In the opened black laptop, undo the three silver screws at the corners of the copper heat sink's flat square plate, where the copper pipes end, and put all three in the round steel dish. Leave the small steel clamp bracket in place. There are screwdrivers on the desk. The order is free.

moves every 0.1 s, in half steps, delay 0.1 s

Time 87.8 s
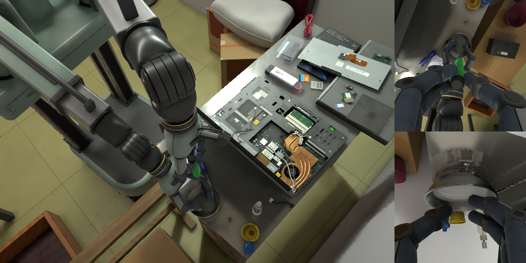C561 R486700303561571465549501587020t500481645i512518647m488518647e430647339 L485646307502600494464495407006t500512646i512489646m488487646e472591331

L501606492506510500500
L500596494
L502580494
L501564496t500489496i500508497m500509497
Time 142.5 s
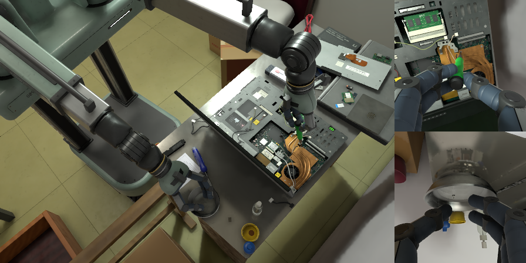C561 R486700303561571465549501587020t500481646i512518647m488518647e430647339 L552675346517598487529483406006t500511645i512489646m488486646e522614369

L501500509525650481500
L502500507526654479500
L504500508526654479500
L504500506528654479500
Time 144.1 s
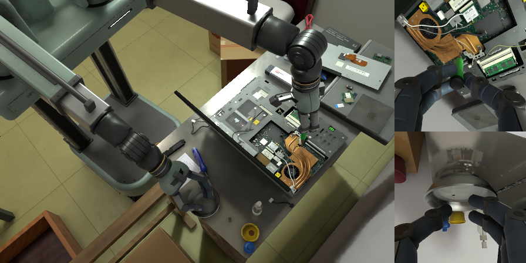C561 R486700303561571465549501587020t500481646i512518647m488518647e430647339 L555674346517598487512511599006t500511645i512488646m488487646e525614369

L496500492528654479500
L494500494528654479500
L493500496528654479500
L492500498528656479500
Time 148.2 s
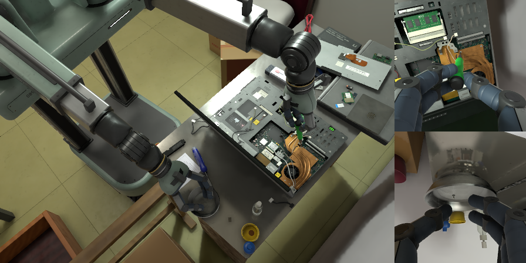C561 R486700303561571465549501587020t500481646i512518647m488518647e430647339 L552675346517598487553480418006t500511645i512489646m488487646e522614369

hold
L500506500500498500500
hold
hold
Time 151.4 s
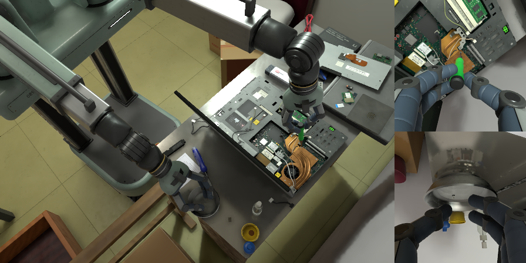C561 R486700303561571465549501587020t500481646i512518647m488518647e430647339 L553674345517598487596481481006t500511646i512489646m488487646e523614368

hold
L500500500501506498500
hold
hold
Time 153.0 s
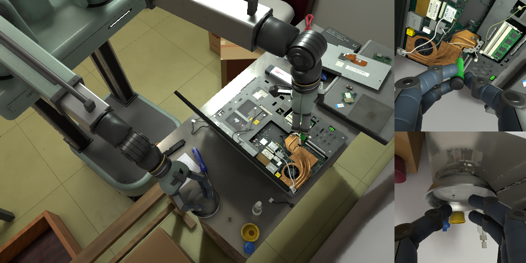C561 R486700303561571465549501587020t500481646i512518647m488518647e430647339 L555674346517598487519510598006t500511646i512489646m488487646e525614369

L499506508472344522500
L498506508472344522500
L496506507472344522500
L494508504474344521500
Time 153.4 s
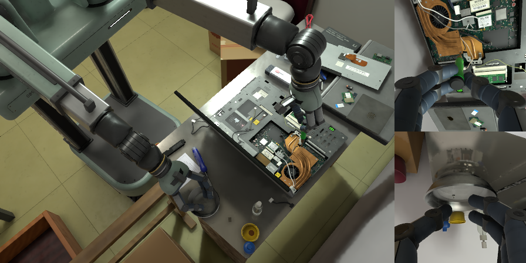C561 R486700303561571465549501587020t500481646i512518647m488518647e430647339 L555674347517598487436521574006t500511646i512489646m488487646e525614370

L492508504474344521500
L491506501472344521500
L492506499472344521500
L492506498472344521500
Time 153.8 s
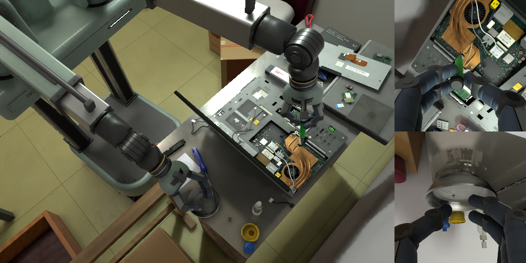C561 R486700303561571465549501587020t500481646i512518647m488518647e430647339 L554675348517598487402517495006t500511646i512489646m488487646e523614371

L493506496472344521500
L494506494472344521500
L494506492472344521500
L497504491472344522500
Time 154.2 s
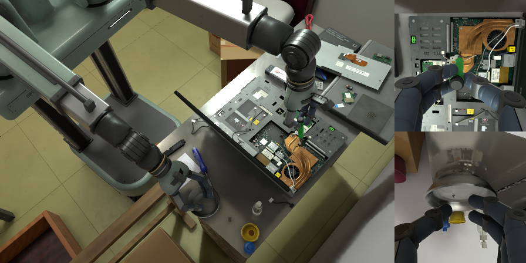C561 R486700303561571465549501587020t500481646i512518647m488518647e430647339 L553675348517598487441500419006t500511646i512489646m488487646e522615370

L499504489472344522500
L501504490472344521500
L501504490475352519500
L502504494482392515500
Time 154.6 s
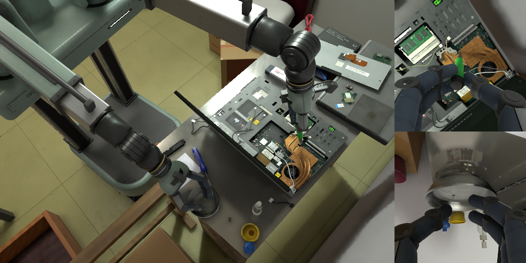C561 R486700303561571465549501587020t500481646i512518647m488518647e430647339 L552675346517598487525483405006t500511646i512489646m488487646e522614369

L501504496489440509500
hold
hold
hold
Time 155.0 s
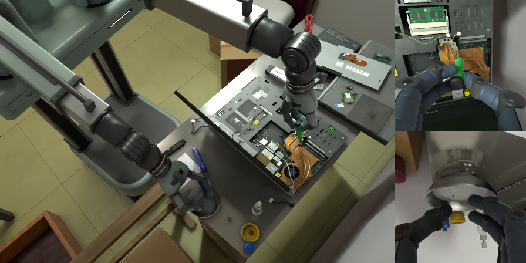C561 R486700303561571465549501587020t500481646i512518647m488518647e430647339 L552675346517598487558479421006t500511646i512489646m488487646e522614369

hold
L502502501
L500500500
hold
L500498500
hold
Lt500485493
L500496500
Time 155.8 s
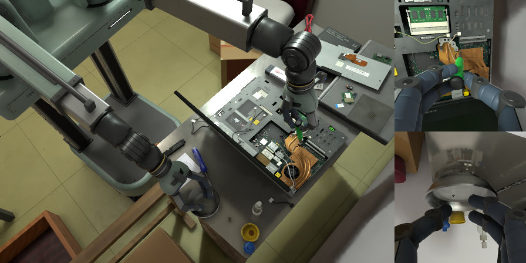C561 R486700303561571465549501587020t500481646i512518647m488518647e430647339 L552674346517598487558479421006t500511646i512489646m488487646e522614369

hold
L500494500
L500492500
L498488499
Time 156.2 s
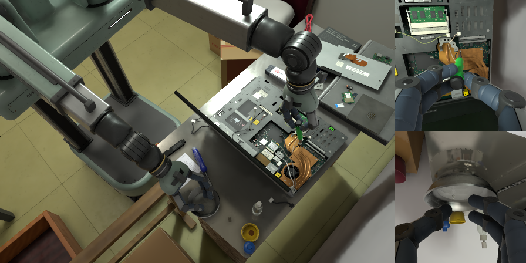C561 R486700303561571465549501587020t500481646i512518647m488518647e430647339 L552674346517598487558479421006t500511646i512489646m488487646e522614369

L496484499
L494482498
L494482500
L494486500
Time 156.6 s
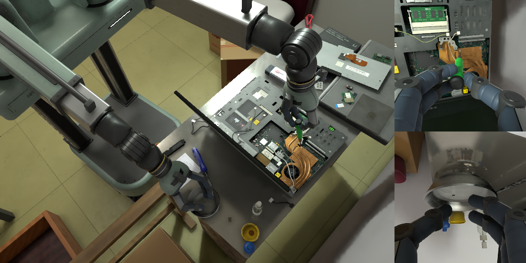C561 R486700303561571465549501587020t500481646i512518647m488518647e430647339 L552671345517598487558479421006t500511646i512489646m488487646e522612369

hold
hold
hold
L500498500503510499500
L502498501505524497500
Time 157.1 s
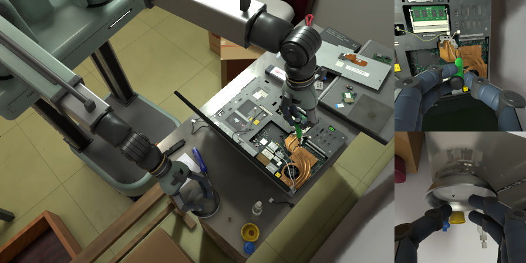C561 R486700303561571465549501587020t500481646i512518647m488518647e430647339 L551671345517598487558479421006t500511646i512489646m488487646e521611369

L502498501511552493500
L502498501514578490500
L501498503519604487500
L499498502519618485500
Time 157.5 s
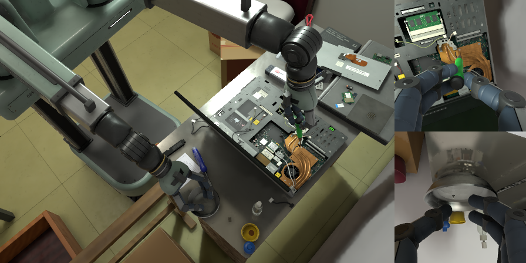C561 R486700303561571465549501587020t500481646i512518647m488518647e430647339 L552671345517598487530483406006t500511646i512489646m488487646e522611368

L501498503522626484500
L502496501522628484500
L502496501523630482500
L502496501522630484500
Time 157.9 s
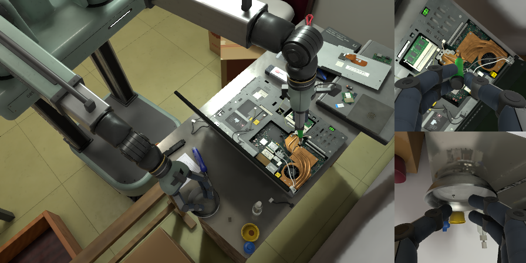C561 R486700303561571465549501587020t500481646i512518647m488518647e430647339 L552671346516598488461495408006t500511646i512489646m488487646e522611369

L500498500522630484500
L500498500522630484500
L500498500522630484500
L501498503522632484500
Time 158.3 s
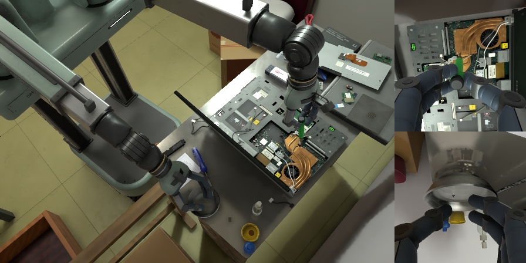C561 R486700303561571465549501587020t500481646i512518647m488518647e430647339 L552670346516598488409510459006t500511646i512489646m488487646e522611368

L501498503522632484500
L501498503522630484500
L502496501522630484500
L502496501522630484500
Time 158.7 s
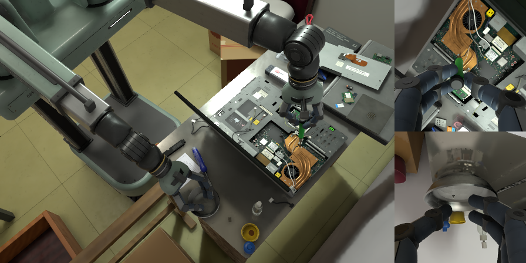C561 R486700303561571465549501587020t500481646i512518647m488518647e430647339 L552670346516598488408519533006t500511646i512489646m488487646e523611369

L502496501522630484500
L502498501522630484500
L502498501522630484500
L502498501522632484500
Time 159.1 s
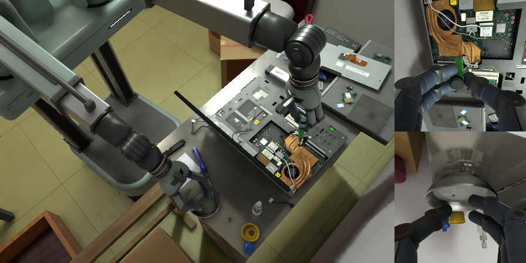C561 R486700303561571465549501587020t500481646i512518647m488518647e430647339 L553670346516598488456518588006t500511646i512489646m488487646e523610368

L500498500522632484500
L500498500520632483500
L500496500520630483500
L502496501522630484500
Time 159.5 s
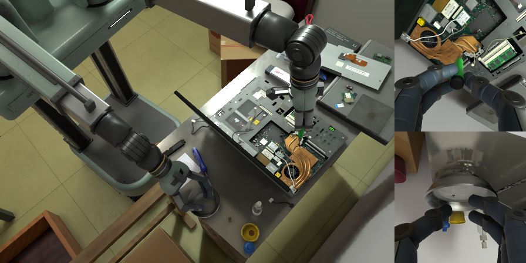C561 R486700303561571465549501587020t500481646i512518647m488518647e430647339 L553670346516598488530507595006t500511646i512489646m488487646e523610369

L502496501522630484500
L502498501522630484500
L501498503522630484500
L501498503521630486500
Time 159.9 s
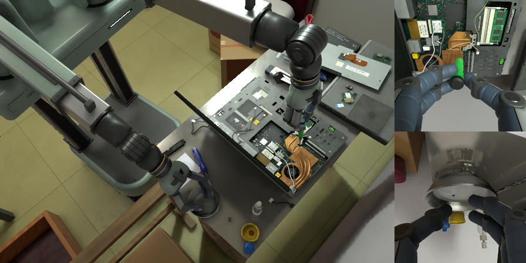C561 R486700303561571465549501587020t500481646i512518647m488518647e430647339 L553670346516598488586492550006t500511646i512489646m488487646e524610369

L501498503519622485500
L502498501517610487500
L500498500514584490500
L500498500511558493500
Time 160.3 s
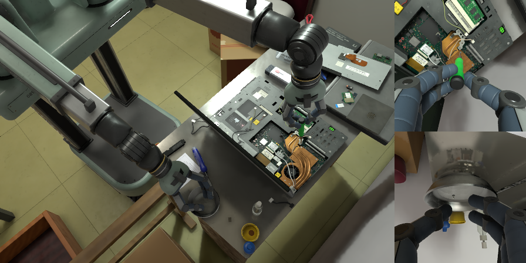C561 R486700303561571465549501587020t500481646i512518647m488518647e430647339 L554670346516598488597483484006t500511646i512489646m488487646e524610369

hold
L500498500503514499500
hold
hold
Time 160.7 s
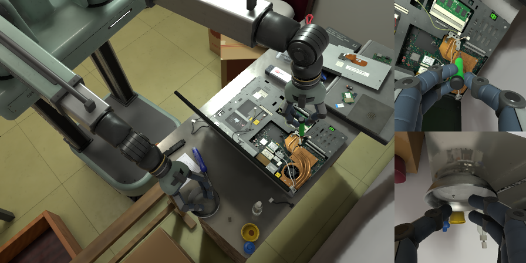C561 R486700303561571465549501587020t500481646i512518647m488518647e430647339 L554670346515598489592481465006t500511646i512489646m488487646e524610368

hold
L498502499
L499506497
L499508496
L501508496
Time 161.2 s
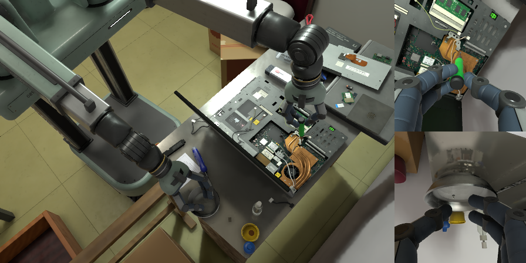C561 R486700303561571465549501587020t500481646i512518647m488518647e430647339 L554671346515598489592482465006t500511646i512489646m488487646e524611368

L501506496
L501504498
hold
L498500499
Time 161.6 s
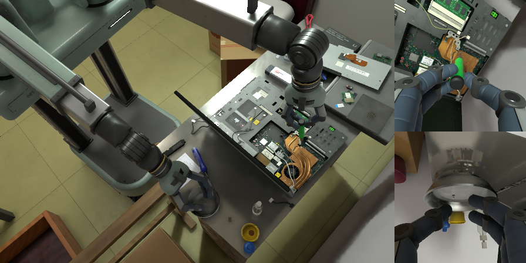C561 R486700303561571465549501587020t500481646i512518647m488518647e430647339 L554672345515598489592482465006t500511646i512489646m488487646e525612368

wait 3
L500498500
L502500501
hold
L500500500
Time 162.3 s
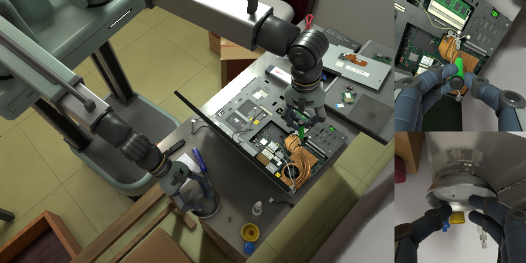C561 R486700303561571465549501587020t500481646i512518647m488518647e430647339 L554673345515598489592482465006t500511646i512489646m488487646e525612368

L500500500
L499500497
L501502498
hold
L500502500
